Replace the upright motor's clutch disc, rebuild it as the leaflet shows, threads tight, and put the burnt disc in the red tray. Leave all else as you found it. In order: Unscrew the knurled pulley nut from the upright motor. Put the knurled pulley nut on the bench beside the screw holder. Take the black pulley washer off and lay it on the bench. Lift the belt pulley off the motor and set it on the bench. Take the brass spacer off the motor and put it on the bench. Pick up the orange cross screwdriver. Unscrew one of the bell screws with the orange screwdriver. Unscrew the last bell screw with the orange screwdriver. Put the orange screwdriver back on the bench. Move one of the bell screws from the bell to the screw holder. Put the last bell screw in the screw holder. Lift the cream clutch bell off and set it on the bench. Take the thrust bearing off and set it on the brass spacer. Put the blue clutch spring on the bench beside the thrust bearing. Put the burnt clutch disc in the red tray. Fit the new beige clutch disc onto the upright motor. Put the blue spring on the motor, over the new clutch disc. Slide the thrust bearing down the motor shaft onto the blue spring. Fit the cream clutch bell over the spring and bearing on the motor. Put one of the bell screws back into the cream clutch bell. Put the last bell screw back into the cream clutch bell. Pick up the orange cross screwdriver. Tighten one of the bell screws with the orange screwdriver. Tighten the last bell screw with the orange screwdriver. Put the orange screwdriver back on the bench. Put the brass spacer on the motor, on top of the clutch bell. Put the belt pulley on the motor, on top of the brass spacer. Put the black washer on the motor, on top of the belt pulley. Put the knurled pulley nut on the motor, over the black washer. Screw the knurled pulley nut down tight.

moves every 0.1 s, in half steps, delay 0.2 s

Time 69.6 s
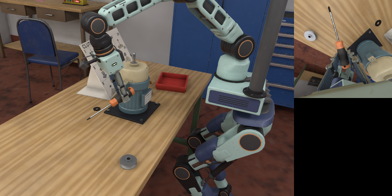C527 R478605460530593523440500580032e530519489

R497490495553406481500
R499494494557406490500
R500496496560408500500
R499496498560408509500
R497496499555410518500
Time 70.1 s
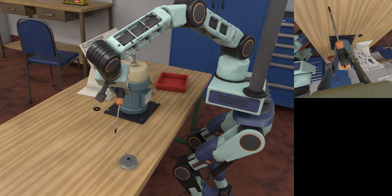C527 R477600459502564576400499504032e535532466

R497500499551414527500
R500520500550426536500
R500542500549442543500
R499548498541462540500
R500540500528480531500
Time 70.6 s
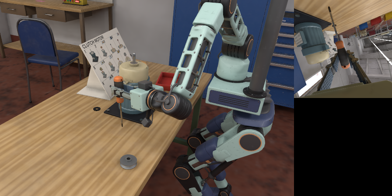C527 R477600459431513571428498431032e554523455

R501522502512492516500
R501508502504498505500
hold
hold
R500510500
